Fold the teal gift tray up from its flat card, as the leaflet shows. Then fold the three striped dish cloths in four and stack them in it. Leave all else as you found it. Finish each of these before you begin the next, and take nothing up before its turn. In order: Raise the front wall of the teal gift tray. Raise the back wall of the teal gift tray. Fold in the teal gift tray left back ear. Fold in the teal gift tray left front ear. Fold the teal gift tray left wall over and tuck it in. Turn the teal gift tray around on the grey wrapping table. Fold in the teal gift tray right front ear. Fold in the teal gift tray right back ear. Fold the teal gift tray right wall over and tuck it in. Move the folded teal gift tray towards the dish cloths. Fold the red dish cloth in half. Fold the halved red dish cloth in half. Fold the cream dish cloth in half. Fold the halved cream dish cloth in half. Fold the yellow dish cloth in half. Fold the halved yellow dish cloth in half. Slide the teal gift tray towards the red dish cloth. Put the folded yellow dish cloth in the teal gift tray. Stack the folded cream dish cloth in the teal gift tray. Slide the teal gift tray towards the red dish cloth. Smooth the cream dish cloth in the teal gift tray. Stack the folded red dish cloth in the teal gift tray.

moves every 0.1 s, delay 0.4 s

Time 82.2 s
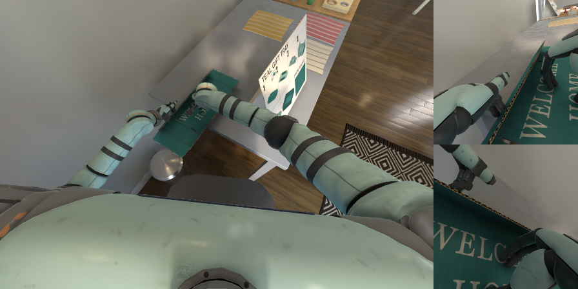C567 R477647361500600500458500591038t513514604i518564605m503565605e544587295 L451644346551585515527500404000t554419567i519433588m504429593e398608253 E506563

hold
hold
Lm501501500
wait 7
Rt502507500
Lm500501499
L499500501
L496499503
L494499504m500500501
L493499505
Rm500499500 L491499506
L488499508
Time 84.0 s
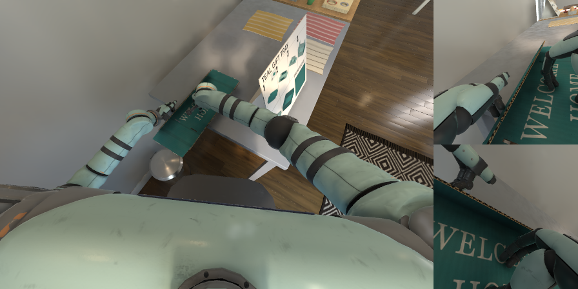C567 R477647361500600500458500591037t513515605i518564605m503565605e544587295 L451644346551585515527500404000t554419567i520433588m504430592e397608253 E506563

L487501509
Rm501499500 L487503509i499500500
Rt502506499 L483504511i500499500
L477504515
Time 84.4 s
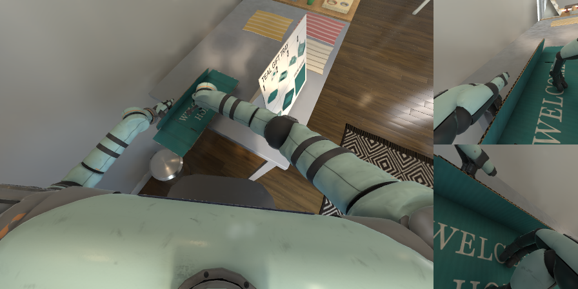C567 R477647360500600500458500591037t513515605i518564605m503565605e544587295 L447643349551585514527500404000t554419567i520433588m504430594e395606255 E506563

L480503513
R501507499m500498501 L490501506
Ri500501501
hold
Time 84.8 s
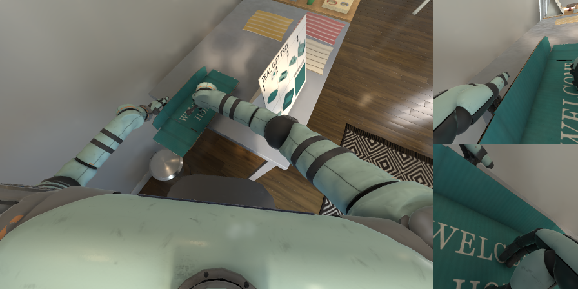C567 R477647360500600500458500591037t513515604i518564605m504565605e544587295 L438645354551585514527500404000t554419567i519433588m504430594e391602259 E506563

hold
Rt501506500m500499501
Ri500502500
L497497500501502502500
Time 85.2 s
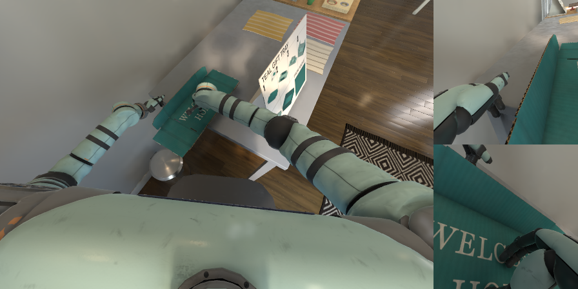C567 R477647361500600500458500591037t513514604i518563605m504564605e544587295 L435646356551585514527500404000t554419567i519432588m504430594e390600260 E506563

L492493499503505507500
L489490498504506510500
L488489497505507510500
L488488497505508510500
L488489497505507510500
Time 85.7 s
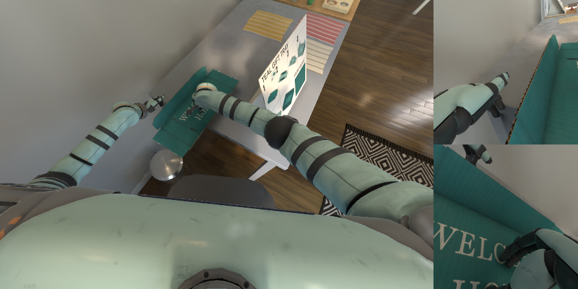C567 R477647361500600501458499591037t513515604i518564605m503564605e544587295 L434645356549586514524502403000t554419567i519432588m504430594e388599260 E506563

L488489498505507510500
L487489498505508510500
L491492498504506508500
Rt501505500 L496496499
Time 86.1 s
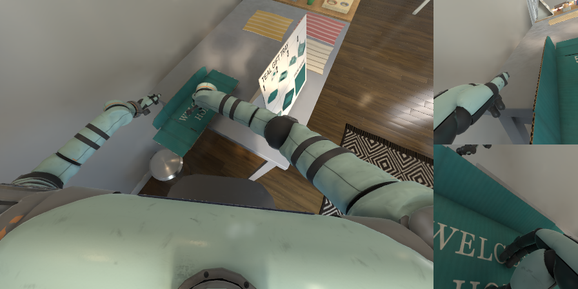C567 R477647361500600500458500591038t513515604i518565605m503564605e544587295 L429641355538591516514511402000t554419567i519432588m504430594e384595259 E506563

hold
hold
Ri500499500
Lt507507504i500498505m500499501
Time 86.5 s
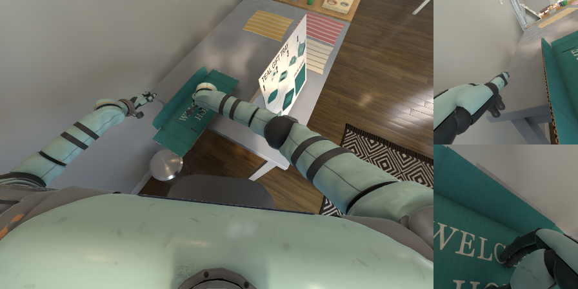C567 R477647361500600500458500591038t513515605i518565605m503564605e544587295 L423637354526595520501520402000t554419567i519432588m504430594e380589257 E506563

Lt510530519i499491513m500496504
Lt497557533i499481514m499491508
Lt466575533i499481510m499484510
Lt454564520i499488503m499485507
Li499497501
